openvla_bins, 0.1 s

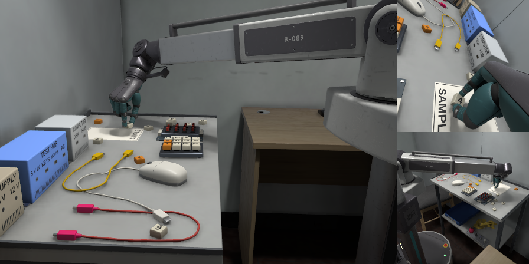R -217 -30 1128, -2 96 29, -54 24 -81, 0, tips 15 32 121, 16 63 122, 7 32 74, -8 28 68, -17 30 58. Base. Camera 350, 2 -96 -29

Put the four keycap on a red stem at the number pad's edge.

143 124 125 128 154 136 0 128 128 128 128 128 128 128 128 127 128 128 127 128 128 128 128 128 128
